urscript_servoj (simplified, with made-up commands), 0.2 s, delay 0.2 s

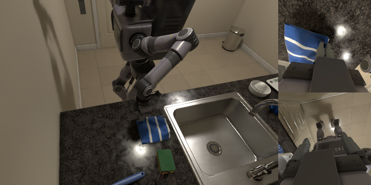R joints 150 -4 -107 57 151 -107 62, 340 23 1274, 0 0 -100, 0 -100 0, 94. L joints 41 138 -73 117 111 -58 -17, 144 597 946, 1 9 -100, 6 -99 -9, 8. Torso joints 350. Camera 346 1049 1677, -24 -63 -74, -96 28 7
right: servoj([2.6153, -0.0714, -1.8687, 1.0029, 2.6371, -1.8649, 1.0758])
right: rq_move(0)
left: servoj([0.7160, 2.4116, -1.2662, 2.0335, 1.9312, -1.0059, -0.2951])
left: rq_move(233)
set_torso([0.350])

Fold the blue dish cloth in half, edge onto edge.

right: servoj([2.6156, -0.0706, -1.8686, 1.0038, 2.6372, -1.8646, 1.0760])
left: servoj([0.6834, 2.3605, -1.1868, 1.9898, 1.9426, -1.0468, -0.2607])
left: rq_move(234)
